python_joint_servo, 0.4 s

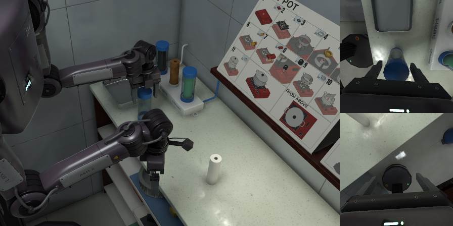R joints 8 -4 -27 98 -1 -107 28, 443 -30 175, 0 0 -100, 0 -100 0, 110. L joints -3 5 18 99 37 -100 60, 395 399 116, 1 0 -100, 92 40 0, 78. Torso joints 892. Base. Camera 437 -746 1082, 4 74 -67, 100 -1 5
right.servo_j([0.140, -0.076, -0.475, 1.708, -0.011, -1.866, 0.491])
right.gripper.move(0.110)
left.servo_j([-0.049, 0.082, 0.306, 1.735, 0.639, -1.737, 1.051])
left.gripper.move(0.078)
torso.move(0.892)
base.move(0.000, 0.000, 0.000)

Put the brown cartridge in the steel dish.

left.servo_j([-0.061, 0.177, 0.263, 1.840, 0.629, -1.865, 1.089])
